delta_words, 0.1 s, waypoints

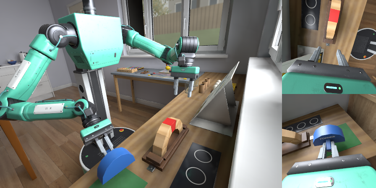R -138 360 357, 53 58 -61, -76 1 -65, 16. L 172 236 570, -11 98 -15, -79 0 61, 54. Base. Camera 430, -3 37 93, 100 8 0

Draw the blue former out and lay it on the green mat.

R left 4 down 1 near 40 cw 2 close 15 L away 1 tipaway 0 B500500500
